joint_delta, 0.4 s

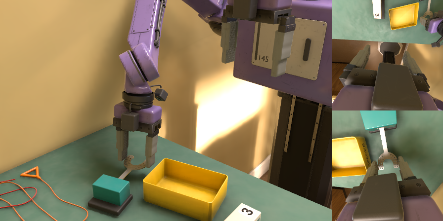R joints 127 7 32 86 -27 -52 31, 570 -79 47, 14 7 -99, 43 -90 0, 59. L joints 151 27 50 96 -7 -103 79, 459 126 294, 0 0 -100, 0 -100 0, 94. Torso joints 665. Camera 955 462 463, -60 -68 -41, -75 66 0

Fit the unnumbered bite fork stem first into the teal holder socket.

R476487508450515476491494
